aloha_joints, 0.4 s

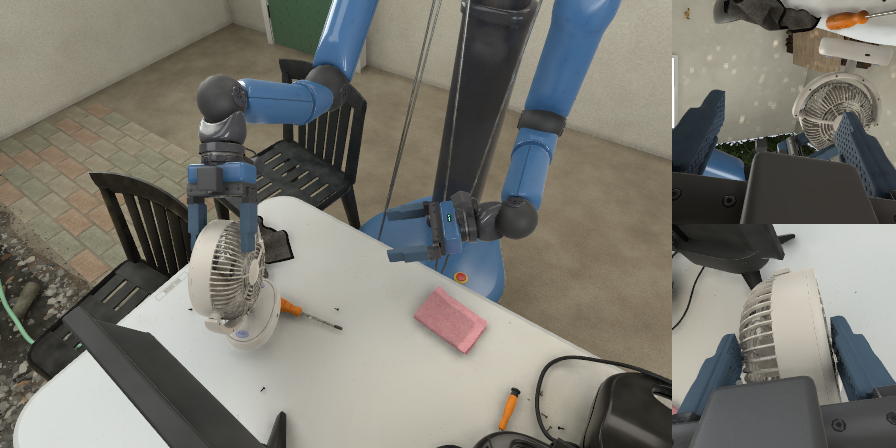R joints -7 38 84 21 -78 -14, 755 -58 263, 61 43 -66, 46 -88 -14, 75. L joints 12 -10 107 74 -70 102, 489 93 129, 54 -81 -22, 83 55 0, 94. Torso joints 616. Camera 951 348 754, -50 -44 -75, -61 79 -6
[0.201, -0.171, 1.866, 1.284, -1.228, 1.788, 1.00, -0.115, 0.659, 1.464, 0.375, -1.356, -0.240, 0.79, 0.616]

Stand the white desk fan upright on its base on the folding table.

[0.202, -0.172, 1.867, 1.284, -1.229, 1.788, 1.00, -0.073, 0.929, 0.928, 0.407, -1.111, -0.341, 0.70, 0.616]
